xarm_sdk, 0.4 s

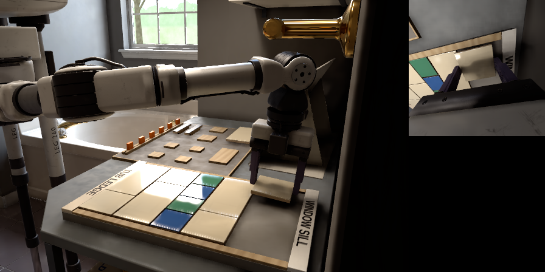R 842 220 54, -7 -1 -100, 97 22 -8, 75. Base. Camera 1070 -339 339, -56 77 -30, 81 58 0
arm.set_servo_cartesian([841.9, 220.1, 54.4, -175.7, -0.1, 102.8])
arm.set_gripper_position(583)
base.move(0.0, 0.0, 0.0)

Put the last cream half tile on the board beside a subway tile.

arm.set_servo_cartesian([843.7, 219.5, 52.4, -176.0, 0.0, 102.8])
arm.set_gripper_position(506)
base.move(-0.1, 0.0, 0.0)
